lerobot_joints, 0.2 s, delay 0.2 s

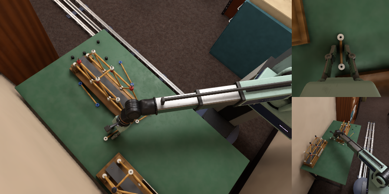R joints 38 84 168 168 18 -57 144, 794 -503 20, 52 -8 -85, -14 -99 0, 24. Torso joints 627. Base. Camera 899 -334 1012, -35 -17 -92, -68 72 12
{"j1.pos": 37.8, "j2.pos": 84.0, "j3.pos": 168.2, "j4.pos": 168.2, "j5.pos": 17.9, "j6.pos": -57.2, "j7.pos": 144.3, "grip.pos": 25, "t1.pos": 627.1, "forward.pos": 0.0, "left.pos": 0.0, "turn_left.pos": 0.0}

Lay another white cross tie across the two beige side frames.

{"j1.pos": 37.8, "j2.pos": 84.1, "j3.pos": 168.1, "j4.pos": 168.1, "j5.pos": 17.9, "j6.pos": -57.2, "j7.pos": 144.3, "grip.pos": 0, "t1.pos": 627.1, "forward.pos": 0.0, "left.pos": -0.2, "turn_left.pos": 0.0}
